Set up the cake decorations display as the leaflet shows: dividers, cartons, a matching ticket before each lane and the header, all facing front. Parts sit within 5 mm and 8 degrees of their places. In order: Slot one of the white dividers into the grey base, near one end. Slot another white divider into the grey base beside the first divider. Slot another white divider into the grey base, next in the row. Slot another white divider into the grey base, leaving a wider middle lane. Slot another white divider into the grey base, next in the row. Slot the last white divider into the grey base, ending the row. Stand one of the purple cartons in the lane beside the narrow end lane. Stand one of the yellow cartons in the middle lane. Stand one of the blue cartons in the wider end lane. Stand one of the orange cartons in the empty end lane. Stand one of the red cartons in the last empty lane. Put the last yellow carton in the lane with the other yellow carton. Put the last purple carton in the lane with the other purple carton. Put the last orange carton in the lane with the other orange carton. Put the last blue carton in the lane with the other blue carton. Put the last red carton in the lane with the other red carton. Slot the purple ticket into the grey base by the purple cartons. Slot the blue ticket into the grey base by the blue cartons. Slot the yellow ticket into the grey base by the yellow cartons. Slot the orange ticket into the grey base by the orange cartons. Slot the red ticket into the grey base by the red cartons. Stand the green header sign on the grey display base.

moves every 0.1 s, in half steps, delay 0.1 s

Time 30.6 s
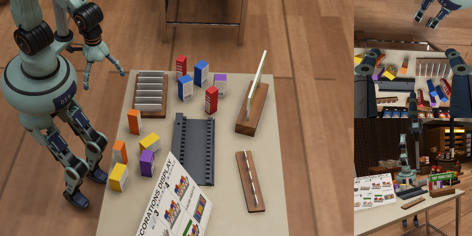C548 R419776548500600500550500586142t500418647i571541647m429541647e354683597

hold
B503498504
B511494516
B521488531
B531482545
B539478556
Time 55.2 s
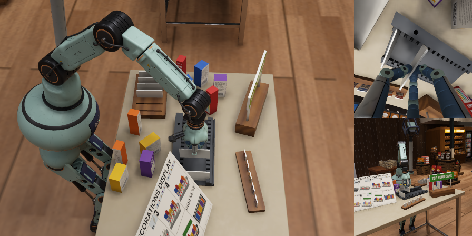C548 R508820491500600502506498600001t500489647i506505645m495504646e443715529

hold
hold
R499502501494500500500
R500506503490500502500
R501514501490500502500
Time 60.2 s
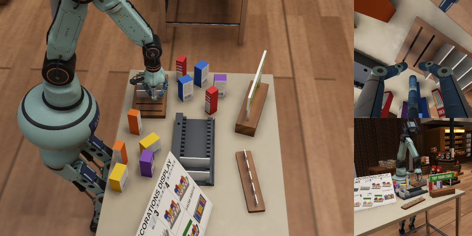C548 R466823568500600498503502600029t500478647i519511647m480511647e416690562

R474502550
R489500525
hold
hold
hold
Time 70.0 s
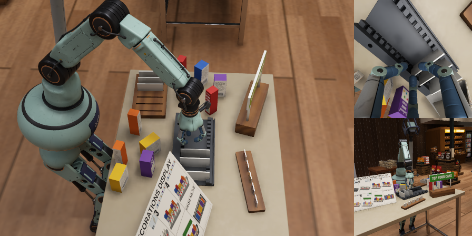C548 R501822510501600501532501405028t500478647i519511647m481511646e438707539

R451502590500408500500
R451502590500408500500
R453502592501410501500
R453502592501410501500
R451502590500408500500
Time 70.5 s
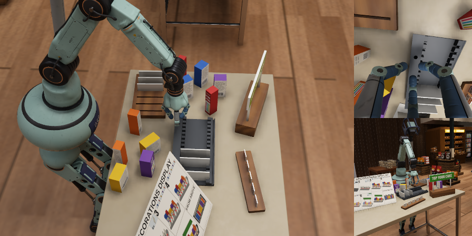C548 R488822536500600500593500464028t500478647i519511647m481511646e429698550

R452502589500408500500
R452502589501408501500
R451502590501408501500
R453502592501408501500
R451502590501410501500
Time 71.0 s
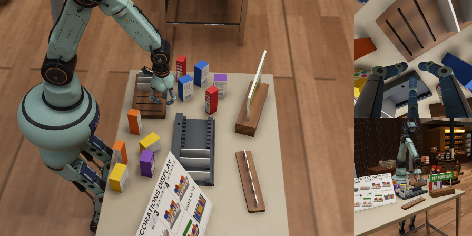C548 R475823561501600500587500550028t500478647i519511647m481511646e420692560

R452502589501410501500
R455502586501412501500
R459502579501420501500
R468502560501440501500
R479502538503462500500
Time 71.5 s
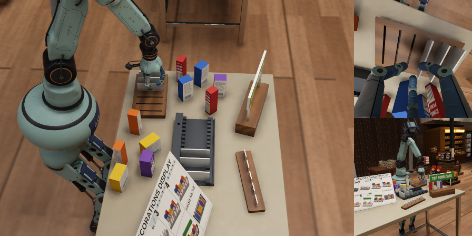C548 R462823585500600499520501598028t500478647i519511647m481511646e415690567

R492500517503482500500
R499500504
hold
R500500500500500500500
hold
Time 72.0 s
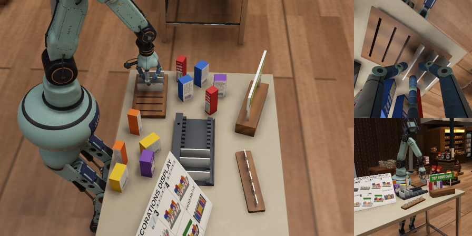C548 R459824590500600500502500600028t500478647i519511647m481511646e414690569

hold
R501508501
R503518503
R503528503500498500500
R503534503
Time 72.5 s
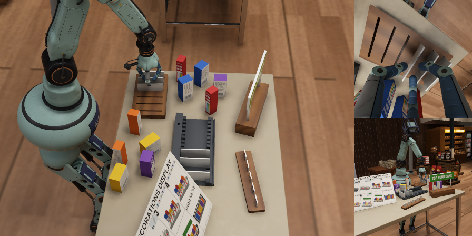C548 R460825590500600500502500600028t500478647i519511647m481511646e416691569

R500528500
R500518500
hold
R500502500
hold
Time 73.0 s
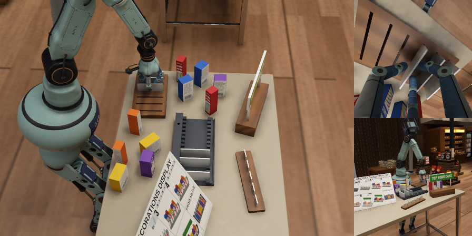C548 R460832591500600500501500600028t500478647i519511647m481511646e421693571

Rt500505500i496497500m504498500
hold
Rt500505500i495497500
Rt500505500i495497500m504498500
Rt500505500i495497500m504498500
Rt500505500i495497500m504498500
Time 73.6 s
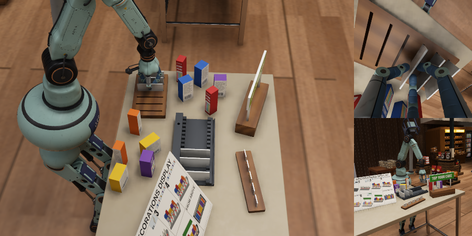C548 R460832591500600500501500600016t500485647i514508647m485509646e421693571

Rt500505500i495497500m504498500
Rt500505500i495497500m504498500
Rt500500499i494497499m504498500
Rt500499499i494496499m504497500
Rt500505498i495496497m503498498
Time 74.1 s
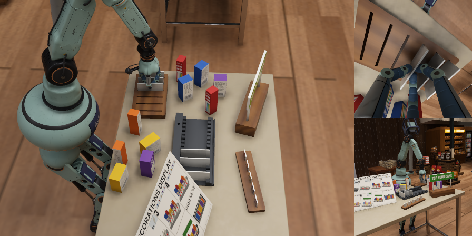C548 R460832591500600500501500600007t500489647i509506648m490507647e421693571

Rt500510496i492494494m507495495
Rt500514494i488492491m511493492
hold
Rt500512494i489491492
hold
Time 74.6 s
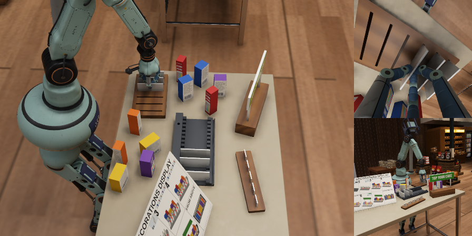C548 R460832591500600500501500600002t500490646i505505646m493505645e421693571

hold
R500494500
R500486500
R500474500
R501466499
R507460490
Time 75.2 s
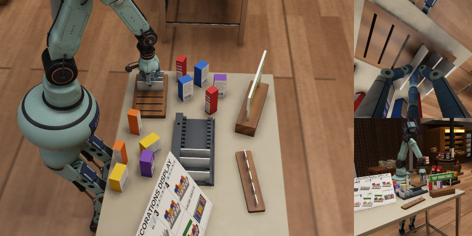C548 R460828590500600500501500600001t500490646i505505646m493505645e419692570

R519462476
R537474450
R553486426499502501500
R566494411
R570500404500502500500t500512494i490490493m509492494
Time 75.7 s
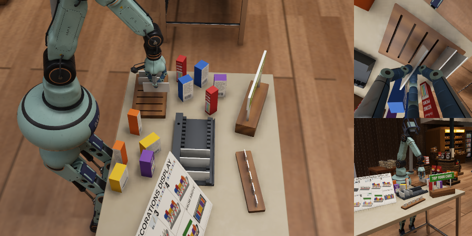C548 R471820575500600500502500600001t500490646i505505646m493505645e417691564

R571500403
R571500400
R570500401499502499500
R573500401
R574500400
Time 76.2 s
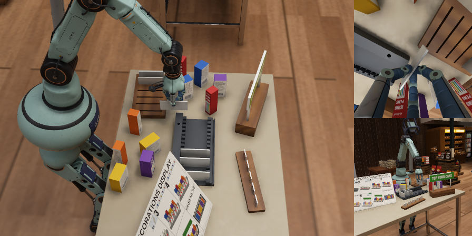C548 R488820551500600501503499600001t500490647i505505646m493505645e426695557

R573502401497502500500
R570502404
R563500412
R546500434
R530500457t500513493i491489492m508492494
